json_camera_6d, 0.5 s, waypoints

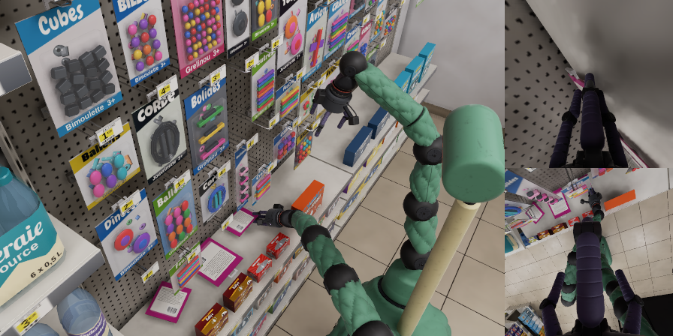R 225 -137 1402, -23 63 74, 43 -62 66, 102. L 21 227 1999, -69 5 72, 43 83 35, 28. Camera 1557, 0 -73 -69
{"right": {"position": [0.225, -0.137, 1.402], "rotation": [-0.873, -0.472, 0.123, 0.428, -0.620, 0.657], "gripper": 0.102}, "left": {"position": [0.021, 0.227, 1.999], "rotation": [0.581, -0.558, 0.593, 0.435, 0.828, 0.353], "gripper": 0.028}}

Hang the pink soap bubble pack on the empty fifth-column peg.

{"right": {"position": [0.225, -0.137, 1.402], "rotation": [-0.873, -0.472, 0.123, 0.428, -0.620, 0.657], "gripper": 0.102}, "left": {"position": [0.018, 0.224, 2.001], "rotation": [0.582, -0.558, 0.592, 0.434, 0.828, 0.354], "gripper": 0.000}}
